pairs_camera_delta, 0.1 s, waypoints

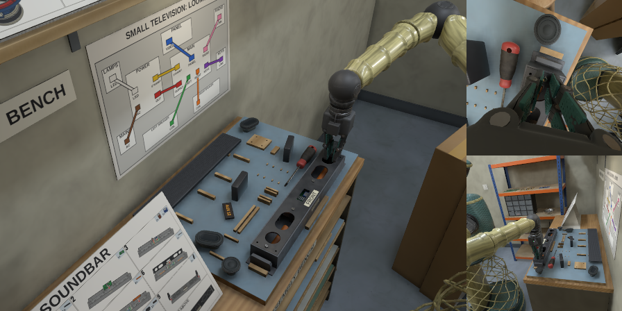R 306 -11 1307, 1 78 62, 87 31 -40, 15. Base. Camera 897, -1 -78 -62

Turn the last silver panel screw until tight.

position x=+5 y=+1 z=-1 rotation rx=-0.4 ry=-21.9 rz=-17.2 grip=+1 | base forward=+0 left=+0 turn_left=+0.0
